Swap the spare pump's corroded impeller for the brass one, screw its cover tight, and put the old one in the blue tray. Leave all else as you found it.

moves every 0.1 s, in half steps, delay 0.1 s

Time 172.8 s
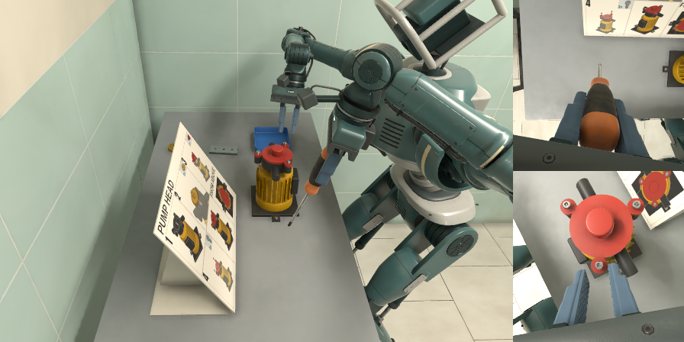C537 R525656498489591459403499524023e538622593 L533616392474596504513500599029e606593355

hold
hold
R498504494
R497510488500500498500
R495520484 L500500500
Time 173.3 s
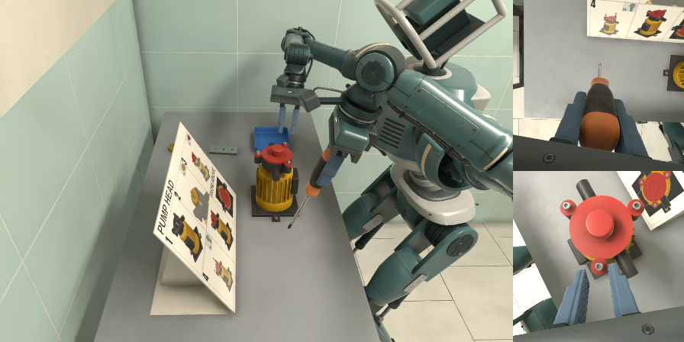C537 R525657496490591459403500524023e537622592 L533616392474596503513500599029e606593355

R495526482
R497524486
R498518494
R500512498
R500506500500500500476
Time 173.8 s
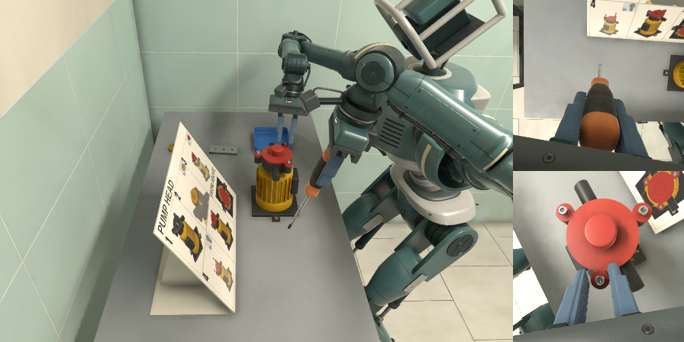C537 R524662494490591459403500524023e535624590 L533616392474596503513500599029e606593355

hold
hold
hold
hold
R498496500
